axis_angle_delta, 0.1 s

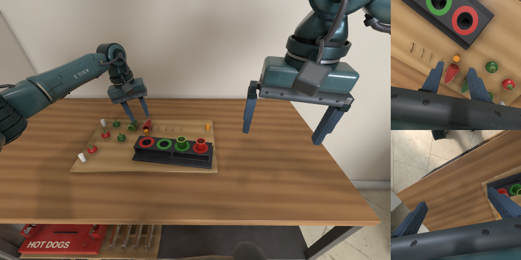R 387 -66 273, 0 0 -100, 0 100 0, 110. L 563 345 113, 3 -18 -98, -48 86 -17, 44. Base. Camera 111 21 482, 74 19 -65, 25 -97 0

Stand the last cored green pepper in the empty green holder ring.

left position: 0.8 2.9 -1.3; rotation: 0.67 -0.52 -0.53 9.7
base: 0.0 0.0 0.0
